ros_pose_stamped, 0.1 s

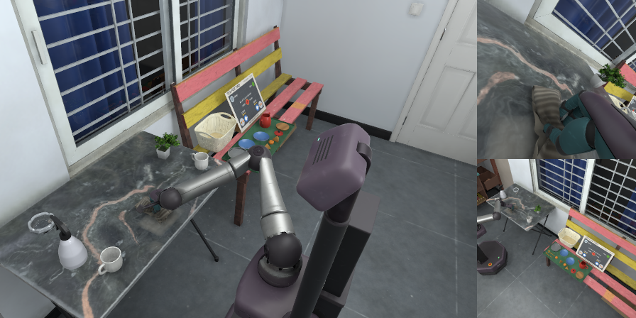R 609 -39 756, 14 -8 -99, 85 -51 16, 0, tips 27 44 121, 20 62 125, 4 46 125, -12 47 122, -27 49 109. Base. Camera -65 654 1771, 33 -71 -62, -88 -47 7
pose: {position: {x: 0.6088, y: -0.0386, z: 0.7558}, orientation: {x: 0.868, y: 0.490, z: 0.040, w: 0.070}}
gripper: {position: 0.0000}
thumb: {thumb_x: 0.0274, thumb_y: 0.0440, thumb_z: 0.1210}
index: {index_x: 0.0203, index_y: 0.0619, index_z: 0.1251}
middle: {middle_x: 0.0036, middle_y: 0.0461, middle_z: 0.1250}
ring: {ring_x: -0.0124, ring_y: 0.0472, ring_z: 0.1218}
little: {little_x: -0.0275, little_y: 0.0494, little_z: 0.1094}
base: {forward: 0.0000, left: 0.0000, turn_left: 0.000}

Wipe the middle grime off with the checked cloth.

pose: {position: {x: 0.6081, y: 0.0284, z: 0.7551}, orientation: {x: 0.836, y: 0.542, z: 0.044, w: 0.067}}
thumb: {thumb_x: 0.0201, thumb_y: 0.0684, thumb_z: 0.1078}
index: {index_x: 0.0201, index_y: 0.0426, index_z: 0.1177}
middle: {middle_x: 0.0051, middle_y: 0.0367, middle_z: 0.1194}
ring: {ring_x: -0.0125, ring_y: 0.0473, ring_z: 0.1218}
little: {little_x: -0.0275, little_y: 0.0499, little_z: 0.1094}
base: {forward: 0.0001, left: 0.0000, turn_left: 0.000}
